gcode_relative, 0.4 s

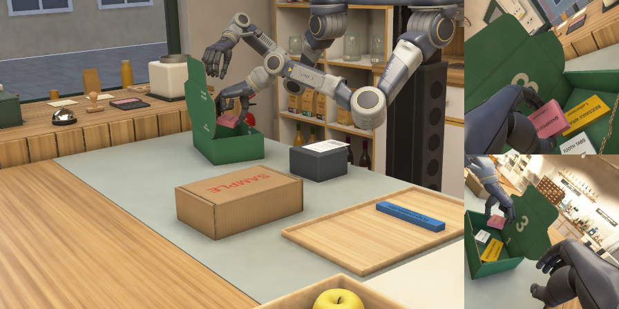R 373 -452 1014, 31 14 -94, 85 40 34, 26, tips 15 27 124, 21 67 125, 4 67 126, -12 68 121, -27 70 109. L 504 -198 919, 17 -21 -96, -61 75 -27, 50, tips 16 -13 124, 24 -78 125, 7 -78 125, -10 -43 56, -22 -42 51. Base. Camera 1470 1321 1338, -52 -81 -28, -83 55 -5

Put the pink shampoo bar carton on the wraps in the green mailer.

T1 G91 G1 X0.0 Y-0.4 Z-0.2
T2 G91 G1 X-8.5 Y-53.5 Z-4.3 A2.4 B2.4 C-3.3 S35.1
T2 M100 (thumb) -0.9 0.8 0.6
